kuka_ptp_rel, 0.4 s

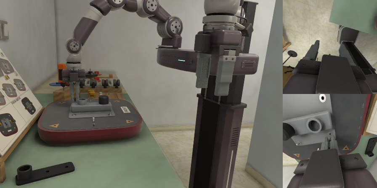R joints -1 57 16 74 0 34 -80, 534 -178 913, -1 -1 -100, 99 -15 0, 10. L joints 43 10 28 111 0 31 -51, 298 408 1068, 0 0 -100, -14 -99 0, 68. Torso joints 822. Base. Camera 641 777 1156, -40 -89 -23, -91 40 4

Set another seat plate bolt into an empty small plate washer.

R: PTP_REL {A1 -0.28, A2 1.08, A3 -0.06, A4 -0.92, A5 -0.01, A6 -0.09, A7 0.29}
R: GRIP(8.1)
L: PTP_REL {A1 0.03, A2 0.07, A3 -0.01, A4 -0.07, A5 0.01, A6 0.02, A7 -0.04}
